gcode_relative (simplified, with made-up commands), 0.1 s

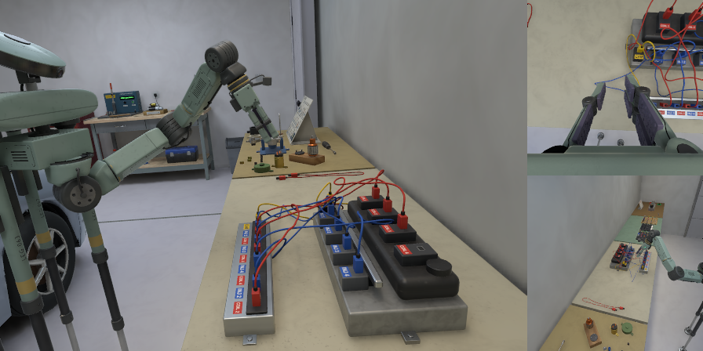R 786 174 278, 43 14 -89, 32 -95 1, 31. Base. Camera 1058 -774 447, -29 91 -29, 96 28 -8

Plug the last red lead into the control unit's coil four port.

G91 G1 X-13.3 Y16.4 Z-9.0 A-1.0 B2.9 C0.1 S31.0
